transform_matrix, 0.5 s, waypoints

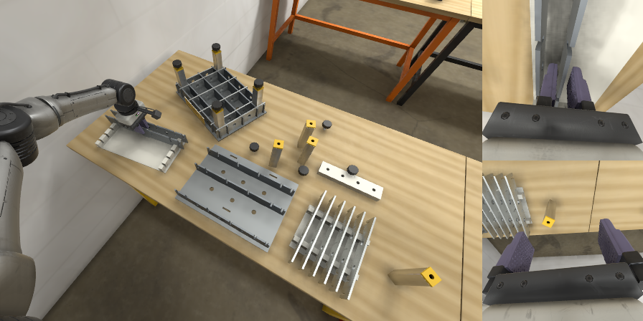R 480 -450 310, 0 0 -100, 0 -100 0, 94. L 543 585 64, 0 -1 -100, -100 -2 0, 18. Base. Head 23 60. Camera 221 26 706, 46 19 -87, 39 -92 0
right matrix: 1.000 0.002 0.000 0.480 0.002 -1.000 -0.002 -0.450 0.000 0.002 -1.000 0.310; gripper: 0.094
left matrix: 0.016 -1.000 -0.004 0.543 -1.000 -0.016 -0.006 0.585 0.006 0.004 -1.000 0.064; gripper: 0.018
base: 0.000 0.000 0.000
head: 0.401 1.051

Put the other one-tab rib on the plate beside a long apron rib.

right matrix: 1.000 0.002 0.000 0.480 0.002 -1.000 -0.001 -0.450 0.000 0.001 -1.000 0.309
left matrix: 0.016 -1.000 -0.002 0.543 -1.000 -0.016 -0.004 0.585 0.003 0.002 -1.000 0.048
base: 0.000 0.000 -0.001
